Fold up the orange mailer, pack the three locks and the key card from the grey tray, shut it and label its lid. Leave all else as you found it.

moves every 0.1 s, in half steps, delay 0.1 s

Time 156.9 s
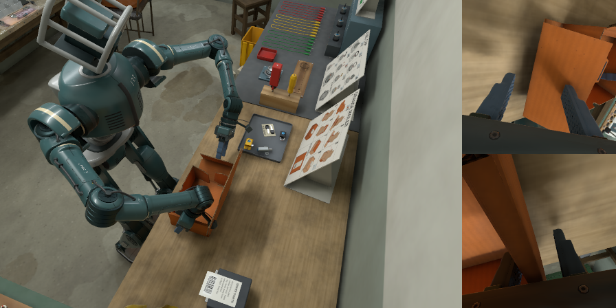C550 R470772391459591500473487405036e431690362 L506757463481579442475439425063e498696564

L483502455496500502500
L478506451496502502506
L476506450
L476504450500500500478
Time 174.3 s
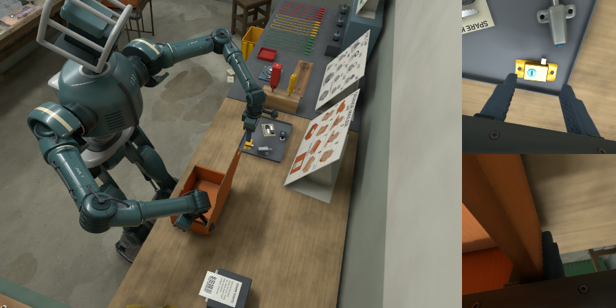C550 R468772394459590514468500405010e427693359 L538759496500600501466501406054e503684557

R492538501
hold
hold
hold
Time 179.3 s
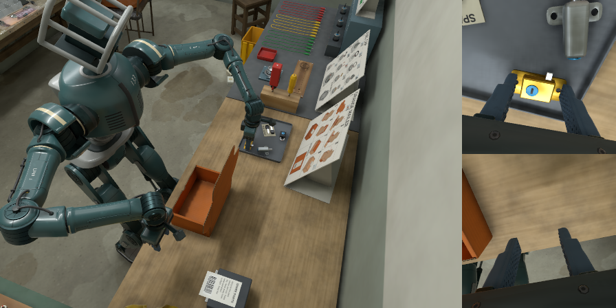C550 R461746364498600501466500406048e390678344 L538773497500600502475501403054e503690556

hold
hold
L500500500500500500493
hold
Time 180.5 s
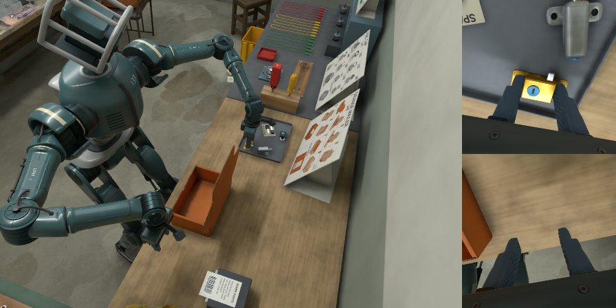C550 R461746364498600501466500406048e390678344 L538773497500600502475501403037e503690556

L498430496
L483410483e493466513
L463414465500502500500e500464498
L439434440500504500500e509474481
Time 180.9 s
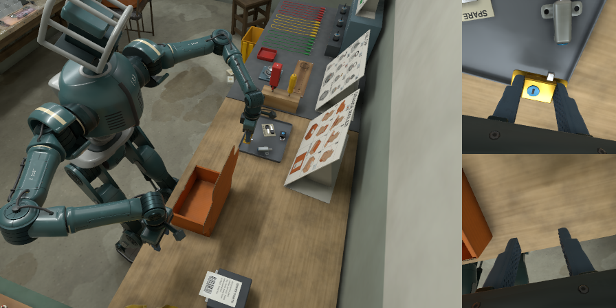C550 R461745364498600501466500406048e390678344 L536759495500600501475501403037e502686558

L420456422500506500500e516480467
L409470412500506500500e522482448
L407472411500504502500e524482438
Re498494500 L413474404500504502500e526486418
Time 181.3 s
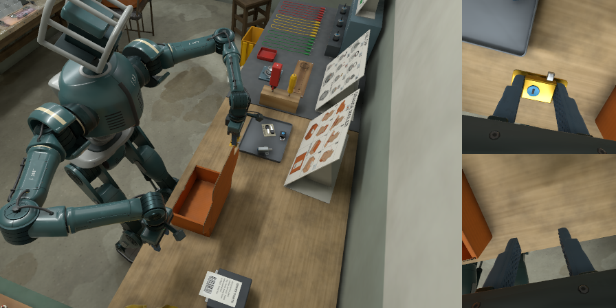C550 R461746364498600501466500406048e390678344 L519750478500600502471502404037e505680551

L420476398500506502500e525484404
L436482388e520484390
L451488381498504500500e514492383
L469492374e503496373
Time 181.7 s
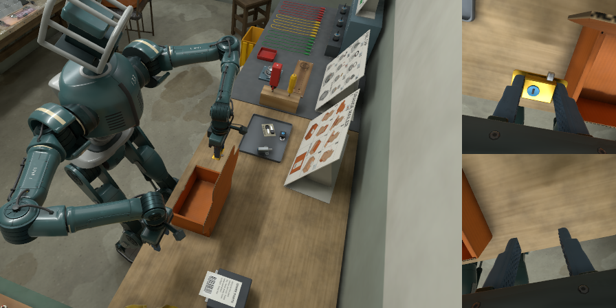C550 R461746364498600501466500406048e390677344 L504745456500600502468502405037e510677531

L479498373498502500500
L488518391498502500500
L492538416498502500500
L497568452
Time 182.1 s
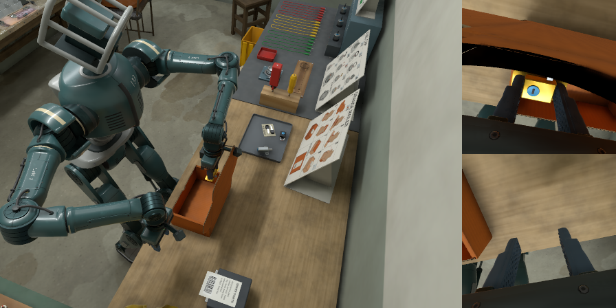C550 R461746364498600501466500406048e390677344 L499747431500600502466502406037e509678505

L501590482
L502598498e497548488
L502592502e495542488
Re500500500 L500570502
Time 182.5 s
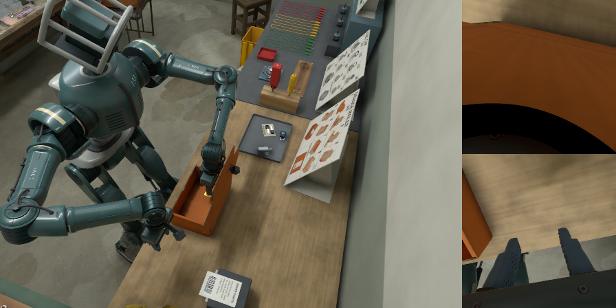C550 R461746364498600501466500406048e390677344 L499763427500600502466501406037e508688498

L500550502
L500526502
L502506500500500500511
hold
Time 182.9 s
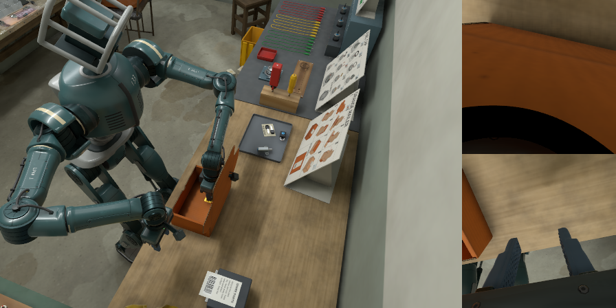C550 R461745364498600501466500406048e390677344 L499773427500600501466501406038e507694497

hold
hold
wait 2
L500466500e502476502
L498432500e504452506
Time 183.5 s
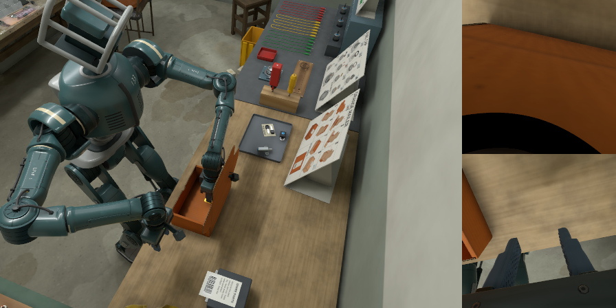C550 R461746364498600501466500406048e390677344 L499774427500600501466501406049e507694497

L498406500
L498404504
L501428518
R500500500 L500464534
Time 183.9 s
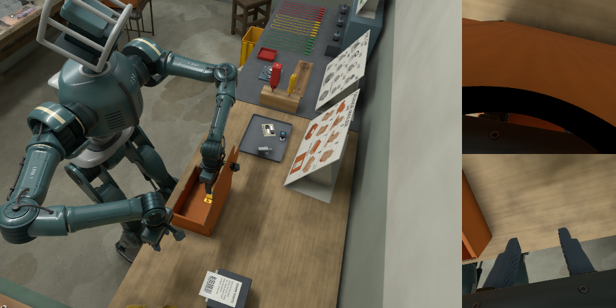C550 R461746364498600501466500406048e390676344 L499757428500600501466501406049e508684499

L501500536
L502522526
L501536512
L500534504
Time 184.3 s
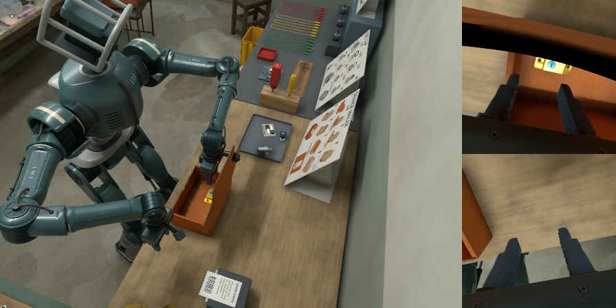C550 R461746364498600501466500406048e390676344 L499754434500600501466501406049e510682505

L500528502
hold
hold
hold
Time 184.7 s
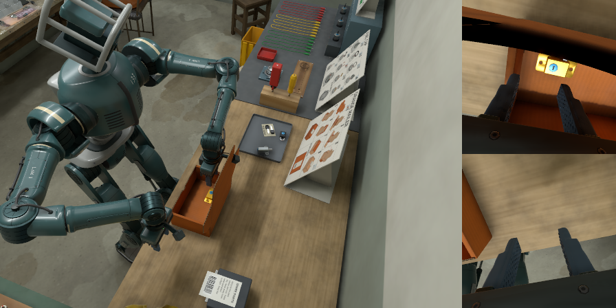C550 R460746364498600501466500406048e390676344 L499756434501600502466502406048e510684505

L500522504
hold
L500516504
L502478502
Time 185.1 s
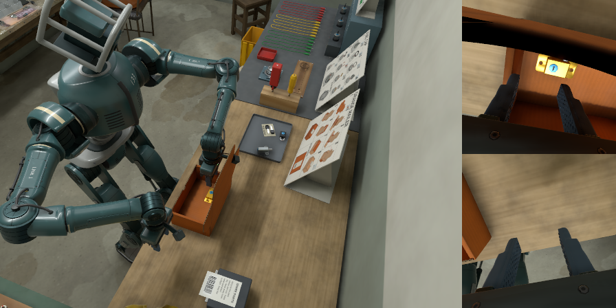C550 R460746364498600501466500406048e390676344 L499758435501600503466503406049e510684504

L500438506498500500521
L504430528498498500500
L508444558500494500500
L517468591500488500500e505474592
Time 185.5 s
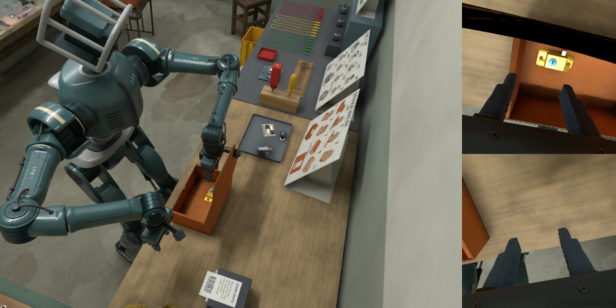C550 R461746364498600501466500406048e390676344 L499750436500600501466501406055e510680509

L524490615500486500500
L539504621500484500500
L557510616502484500500
L576516605502484500500
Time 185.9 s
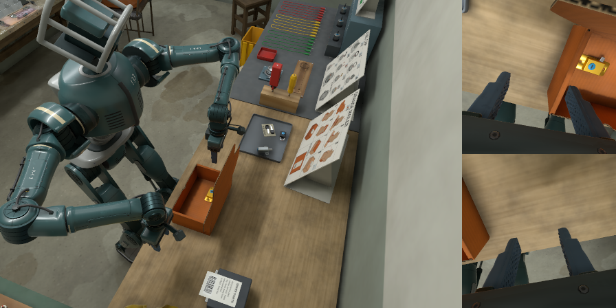C550 R461746364498600501466501406048e390677344 L503745456500600501474501403070e510678532

L589522596502486500500e476510584
L595524589502486500500e477506566
L596522585500484500500
L596522585500484500500
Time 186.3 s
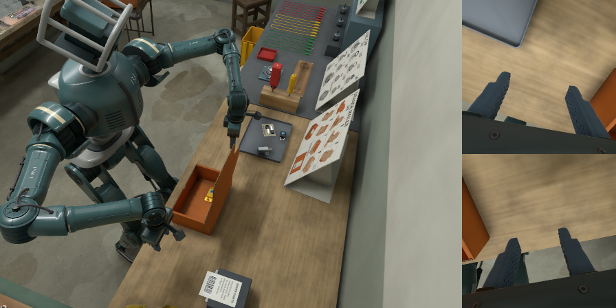C550 R461746364498600501466501406048e390676344 L519748478500600501485501401070e505680551

L596522585502486500500
L596524585502486500500
L596524585500484498500e493506513
L594522583500484498500
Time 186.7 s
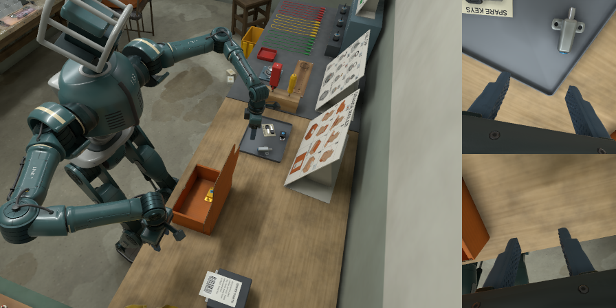C550 R461746364498600501466500406048e390676344 L542754498499600501498501400070e502683558

L592520582502486498500
L575518567502488500500
L556514548500492498500
L530506524500496498500
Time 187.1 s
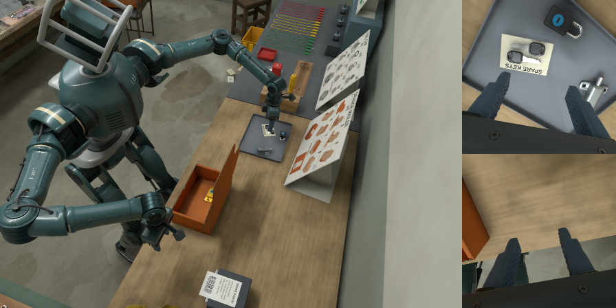C550 R461746364498600501466500406048e390677344 L559758514499600501507501400070e503686557

hold
hold
hold
L500526506500502500500
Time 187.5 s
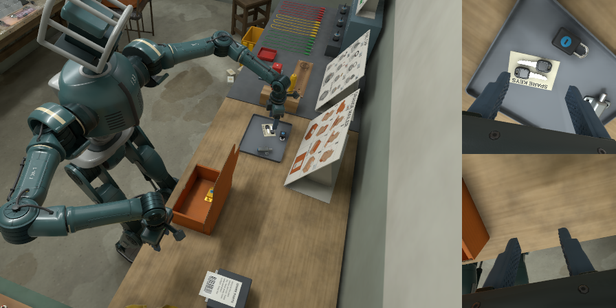C550 R461746364498600501466500406048e390677344 L565759518500600501510501401070e503686556

L501552510500504500500
L501558510500504500500
L500550506
L500542502e503510490
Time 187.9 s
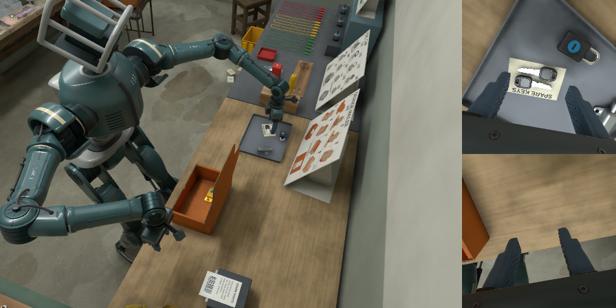C550 R461746364498600501466500406048e390677344 L565767520500600501508501400070e503690556

L500536500
L500522500
hold
L498508500500500500493
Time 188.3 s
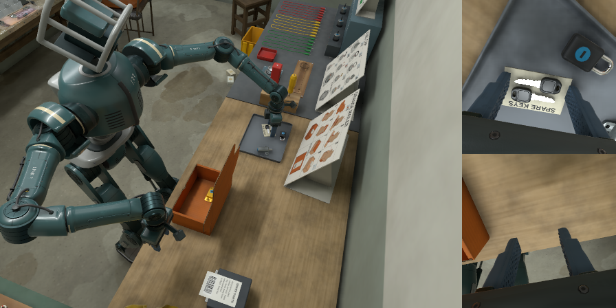C550 R461746364498600501466500406048e390676344 L565774520500600501508501400069e504692554

hold
L498506502502500502493
hold
L498506502502500502493
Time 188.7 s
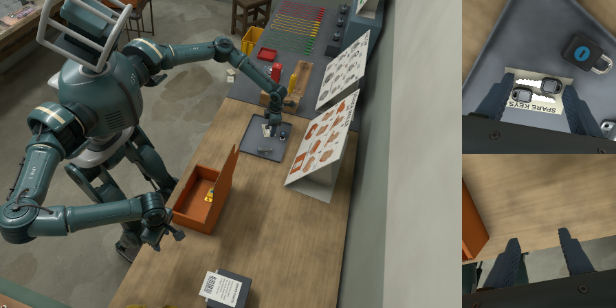C550 R460746364498600501466500406048e390676344 L565774520501600500508500400060e504692554

hold
L500506502502500500493
hold
L500506502502500500493
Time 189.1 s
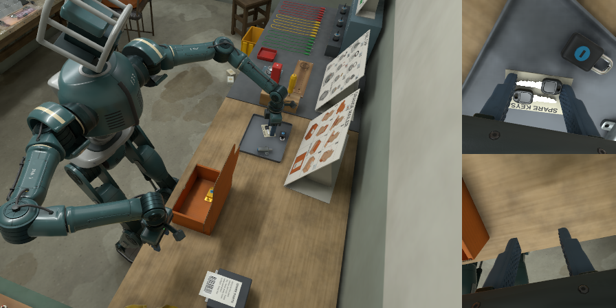C550 R460746364498600501466500406048e390676344 L565774520500600500508500400054e504692554

hold
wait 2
L500474502
L498440498
L485416485500502500500
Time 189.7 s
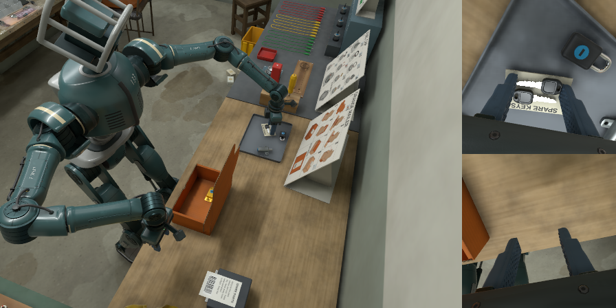C550 R461746364498600501466500406048e390676344 L565770520500600501508501400053e504691554

L466418470500506500500
L444438448500508502500
L423462429500512502500e493476511
L410476418500514502500
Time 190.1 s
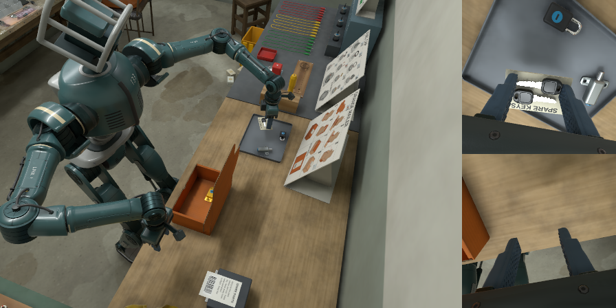C550 R461746364498600501466500406048e390676344 L558756514500600501504501400053e501685560

L406480417500514500500
L406482415500514500500
L406482415500514502500
L406480415498514502500e517488465
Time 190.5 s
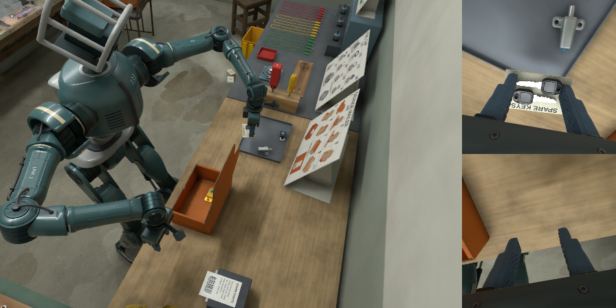C550 R461746364498600501466500406048e390676344 L536751494501600502493502400053e502682559

L406482415498514502500e521480452
L408482414500514502500
L407482412500514502500
L411484410500514500500
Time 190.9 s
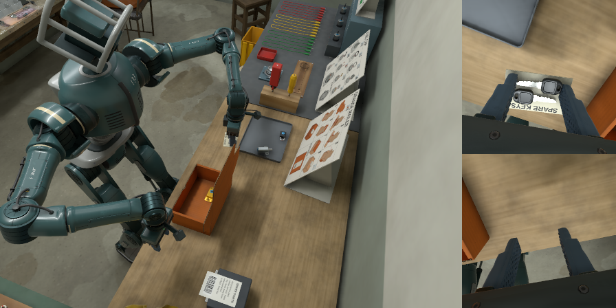C550 R461746364498600501466500406048e390677344 L517747476500600502482502402053e506679550

L417488406498512500500
L426490397498512502500e518490394
L434494393498512502500e512492385
L442498390500512500500e503498381
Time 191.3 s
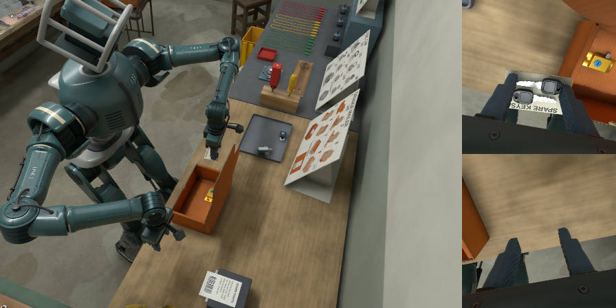C550 R461746364498600501466500406048e390676344 L500745455500600502473502404053e510677530

L446504394500512500500e493502382
L460526415498508500500
L472550440498506500500
L486576471
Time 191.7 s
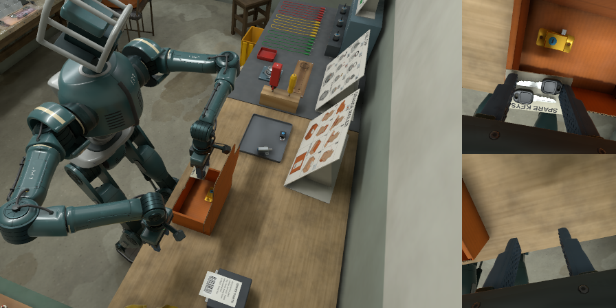C550 R461746364498600501466500406048e390676344 L490748435500600502467502406053e510678506

L495590490
L500594500498500500500e497550490
L500586502e498540494
L500566502
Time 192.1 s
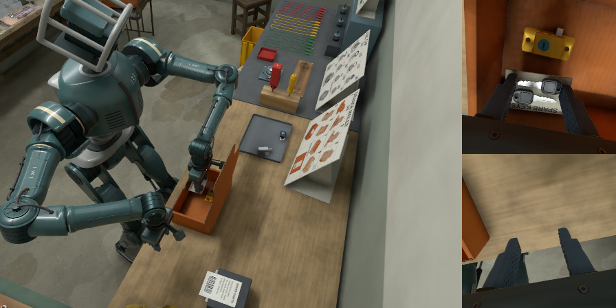C550 R461746364498600501466500406048e390676344 L489764433500600502466501406053e509688500

L500546502
L502522500
L500508502500500500514
hold
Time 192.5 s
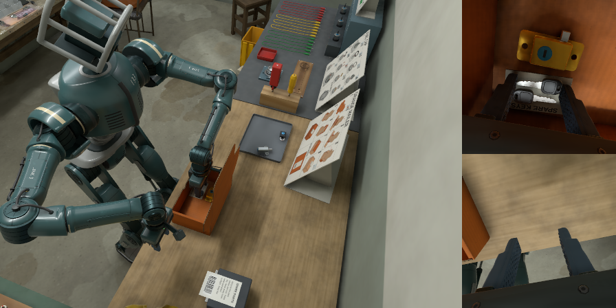C550 R461746364498600501466500406048e390677344 L489774433500600501466501406054e508693499

hold
hold
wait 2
L500472500
L500436500
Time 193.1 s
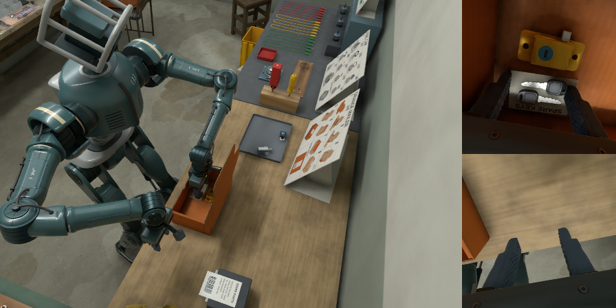C550 R461746364498600501466500406048e390677344 L489774433500600501466501406067e508693500

L502402498
L502388502500500500468e503438512
L509398515500498500500e504436526
L519420537502496500500e507454546
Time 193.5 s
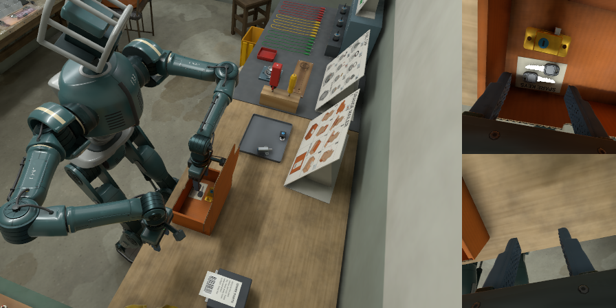C550 R461746364498600501466500406048e390677344 L489759433500600501466501406067e509684502

L531456568502494500500e509474572
L545480593500492500500
L558498606500490502500
L568504605502488500500
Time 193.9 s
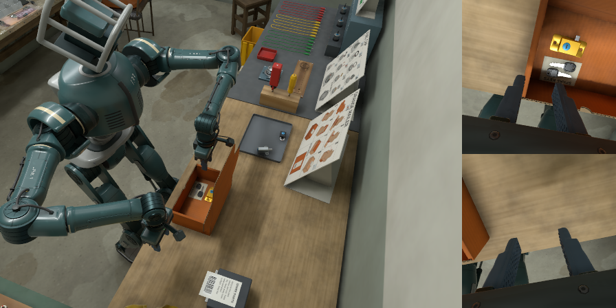C550 R461746364498600501466501406048e390676344 L495745446500600501470501405035e511677517

L579514595502486500500
L590520582502484500500e486508583
L601526569502482500500e486508561
L608530556502480500500e491512539
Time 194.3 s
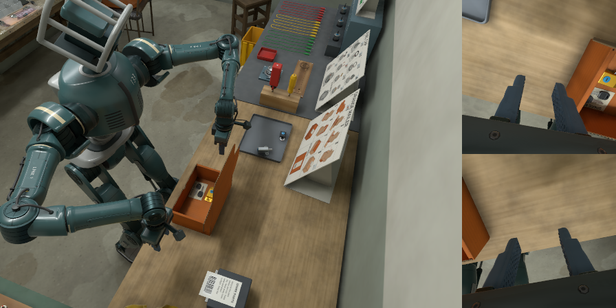C550 R461746364498600501466501406048e390676344 L511747466500600501479501402035e509679539

L610532550500480500500
L612532548500482498500
L612532546500482498500
L607532542500482498500
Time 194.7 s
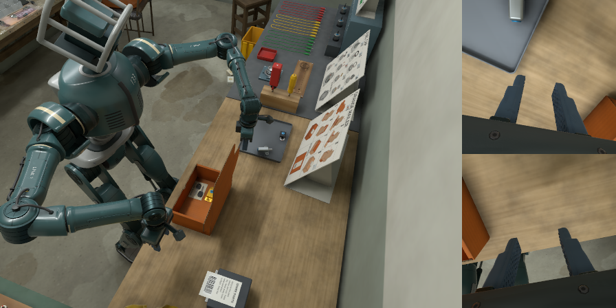C550 R461746364498600501466500406048e390676344 L534754478499600501493501400035e508682545

L587526536500486498500
L562518526502490498500
L533510512
L512504501500498500500
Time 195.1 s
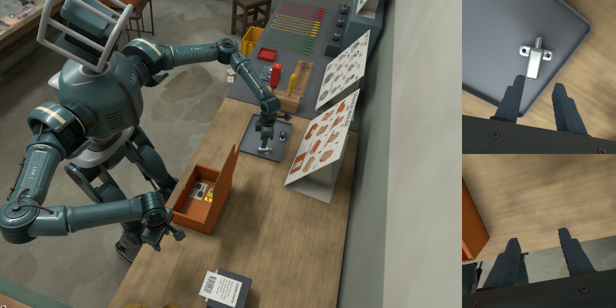C550 R461746364498600501466500406048e390676344 L553759486500600501504501400035e509686543

hold
hold
L498522504500498498500e502502498
L499544508500496500500
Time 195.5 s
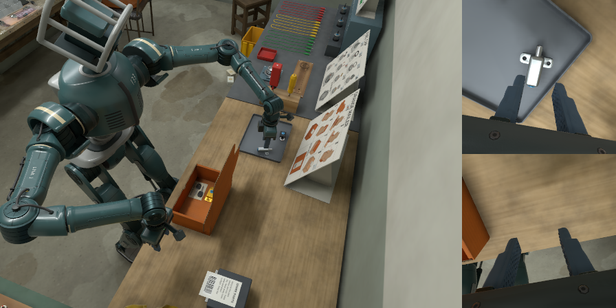C550 R461746364498600501466500406048e390676344 L554759486499600501505501400035e509687542

L499550508500496500500
L498544504
L498538502
L500532500
